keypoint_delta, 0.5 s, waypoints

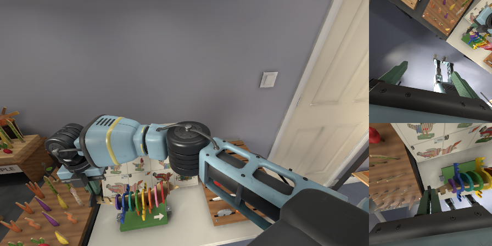R -297 447 294, -1 100 0, 99 1 15, 5. L -401 140 12, 0 100 0, 88 0 48, 110. Base. Head -28 32. Camera 601, 0 53 85, 100 0 0

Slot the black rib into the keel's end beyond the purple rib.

R500512497505501502495501501 L500500500 B500500500
